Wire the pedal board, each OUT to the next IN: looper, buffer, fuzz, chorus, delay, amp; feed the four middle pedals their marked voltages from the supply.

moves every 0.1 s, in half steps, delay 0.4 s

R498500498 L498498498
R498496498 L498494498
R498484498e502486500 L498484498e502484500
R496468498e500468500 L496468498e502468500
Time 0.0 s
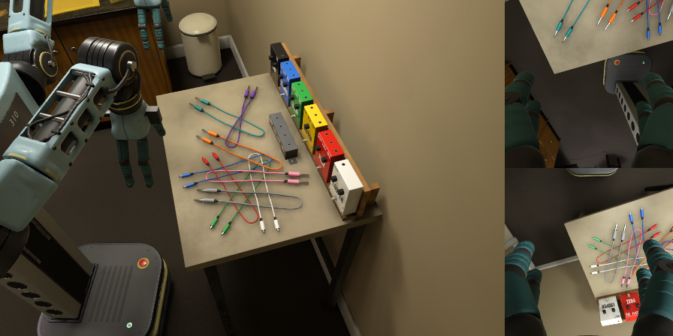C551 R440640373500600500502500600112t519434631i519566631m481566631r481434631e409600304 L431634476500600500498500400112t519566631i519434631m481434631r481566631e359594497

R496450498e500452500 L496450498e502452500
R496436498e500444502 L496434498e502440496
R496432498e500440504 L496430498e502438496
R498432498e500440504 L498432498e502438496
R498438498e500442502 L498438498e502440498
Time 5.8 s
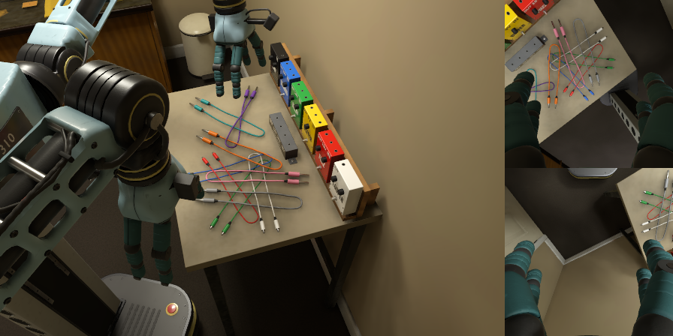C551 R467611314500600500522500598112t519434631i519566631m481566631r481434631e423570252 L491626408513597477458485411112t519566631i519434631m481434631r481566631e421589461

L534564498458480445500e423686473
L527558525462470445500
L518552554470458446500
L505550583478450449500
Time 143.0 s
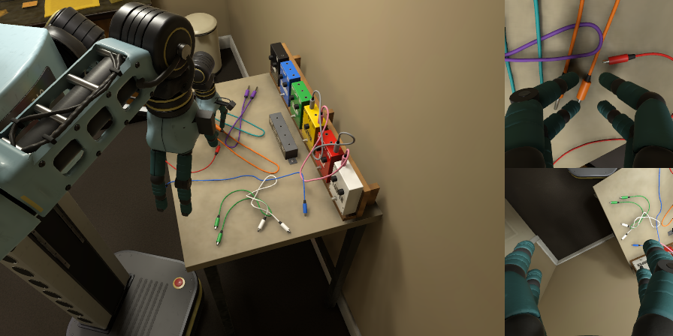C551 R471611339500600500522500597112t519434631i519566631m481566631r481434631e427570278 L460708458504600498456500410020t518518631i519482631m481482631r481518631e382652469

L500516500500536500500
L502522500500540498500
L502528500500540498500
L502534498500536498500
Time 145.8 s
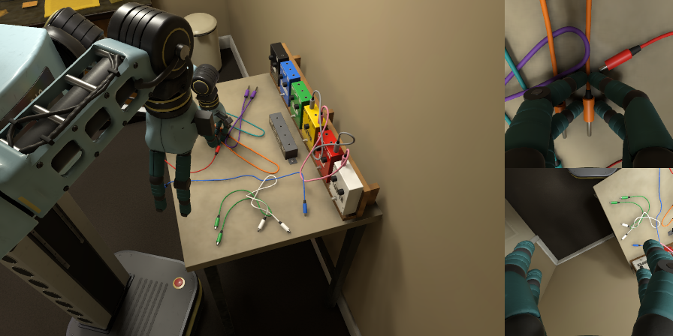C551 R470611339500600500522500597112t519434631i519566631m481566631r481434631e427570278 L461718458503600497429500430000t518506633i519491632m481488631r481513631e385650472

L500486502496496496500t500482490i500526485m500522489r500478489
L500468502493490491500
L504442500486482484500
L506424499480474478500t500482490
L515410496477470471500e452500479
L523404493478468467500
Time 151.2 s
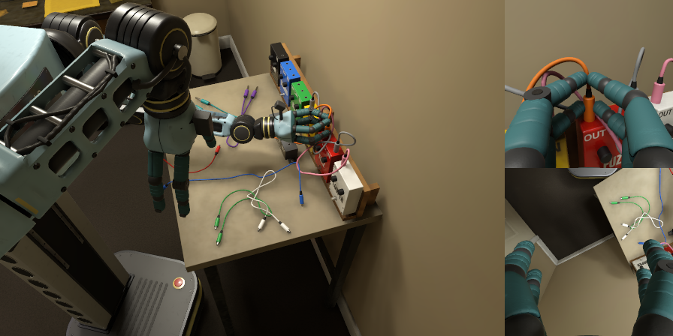C551 R470610338500600500522500597112t519434631i519566631m481566631r481434631e427570278 L540680429599489492493503400000t518506632i519491632m481489630r481512631e412670445

L500508500
L498504500
L498500500
L500496500
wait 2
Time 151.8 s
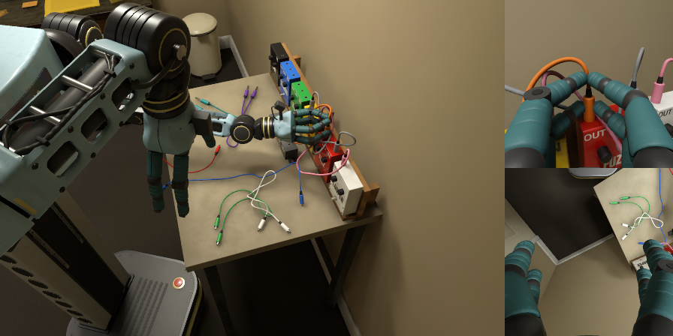C551 R470611338500600500522500597112t519434631i519566631m481566631r481434631e427570278 L540679429599489492492503400000t518506632i519491632m481489630r481512631e412670444

hold
hold
hold
hold
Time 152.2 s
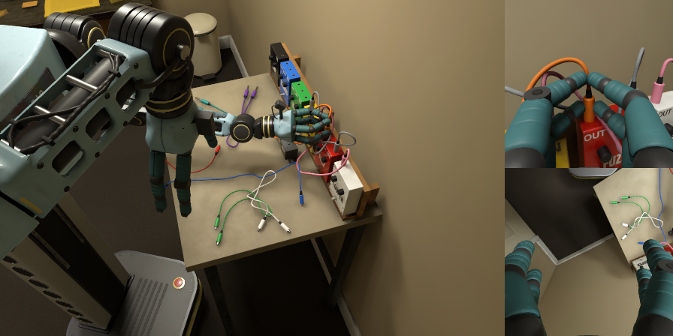C551 R470611339500600500522500597112t519434631i519566631m481566631r481434631e427570278 L540679429599490492492503400000t518506632i519491632m481489630r481512631e411671444

Lt500475483i500537473m500533478r500466478
L498498500t500489492i500521487m500519490r500480490
Lt500507498i500498497m500499499r500500499
Lt500513499i500489499m500492500r500507500
Lt500514500i500487500m500491501r500507500
Lt500509501i500490501m500491501r500507500
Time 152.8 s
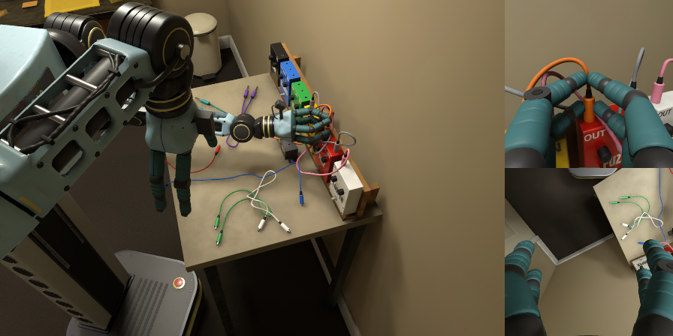C551 R470611339500600500522500597112t519434631i519566631m481566631r481434631e427570278 L540679429599490492492503400000t518506632i519491632m481489630r481512631e411671444

Lt500503500i500496500m500491501r500503500
Lt500499500m500491501
Lm500492502r500499500
hold
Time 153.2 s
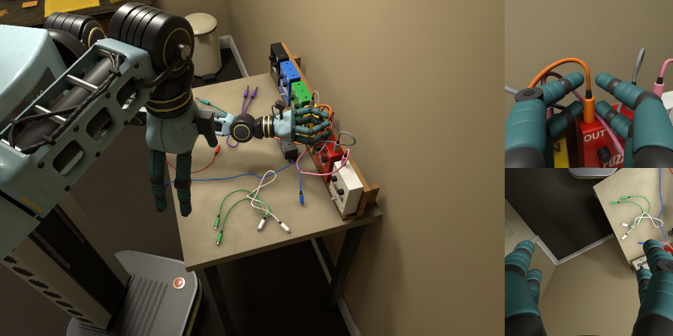C551 R471611339500600500522500597112t519434631i519566631m481566631r481434631e426570278 L540679429599490492492503400020t518519631i519482631m481485630r481518631e411671444

Lm500493502
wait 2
L477496507502500502500
L456492513501500508500
L448488518502504522500
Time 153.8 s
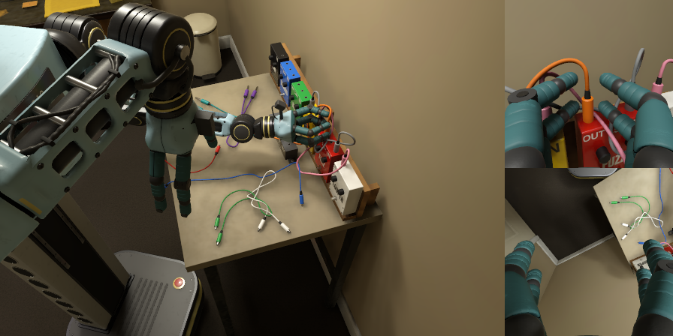C551 R470611338500600500522500597112t519434631i519566631m481566631r481434631e426570278 L540679429599490492492503400022t518519631i519481631m481481631r481519631e411671444

L449486520504506535500m500497501
L453486525505508545500t500495499i500509498m500509498r500492498e454514445
L455488527507508549500t500498500i500502500m500505499r500498500
L456492533506508551500t500492498i500513496m500515495r500487496
L460494538508508551500t500500501i500500501m500501500r500500501
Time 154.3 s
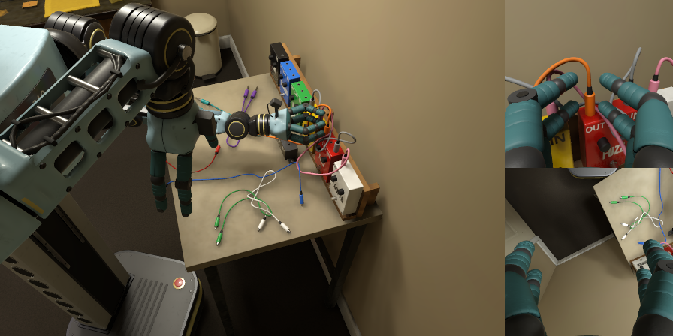C551 R471611339500600500522500597112t519434631i519566631m481566631r481434631e426570278 L535678430600497491491503400022t518519631i519481631m481479631r481519631e403672442

L461496542508510553500t500502501i500497501m500498501r500503501
L463498544508510551500
L465500546510512551500
L467500547510514551500
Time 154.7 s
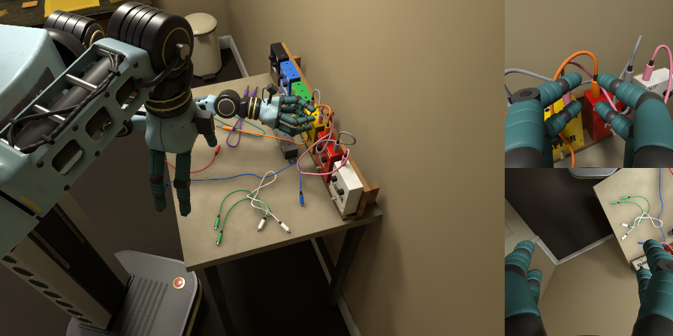C551 R471611339500600500522500597112t519434631i519566631m481566631r481434631e427570278 L528677434596523486485503401009t518514630i519488629m481487629r481512629e399673436

L469502547512514552500
L468502549513516550500
L468504551515518548500
L468506553515520548500
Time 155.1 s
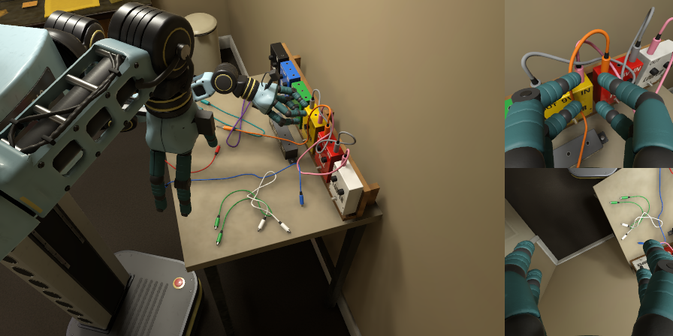C551 R470611339500600500522500597112t519434631i519566631m481566631r481434631e426570278 L522678441585549482478503402017t518517631i519483631m481484631r481516631e403671444

L470508555517522546500
L469510557517524544500
L471510557517528542500
L469512559518530540500
